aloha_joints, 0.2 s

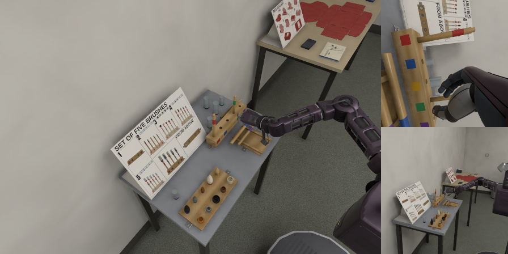R joints 94 38 -108 97 19 -59 55, 658 -154 107, 53 -43 -73, 83 46 33, 23, tips 13 21 105, 20 57 105, 5 57 105, -8 34 55, -18 33 50. Torso joints 525. Base. Camera 212 546 1058, 49 -40 -77, -69 -72 -7
[1.638, 0.663, -1.883, 1.690, 0.325, -1.026, 0.957, 0.28, 0.013, 0.021, 0.105, 0.020, 0.057, 0.105, 0.005, 0.057, 0.105, -0.008, 0.034, 0.055, -0.018, 0.033, 0.050, 0.525, 0.000, 0.000, 0.000]

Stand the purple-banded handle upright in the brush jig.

[1.601, 0.737, -1.831, 1.723, 0.387, -0.971, 1.028, 0.28, 0.013, 0.022, 0.105, 0.021, 0.057, 0.106, 0.006, 0.057, 0.106, -0.008, 0.034, 0.055, -0.018, 0.033, 0.049, 0.525, 0.000, 0.000, 0.000]
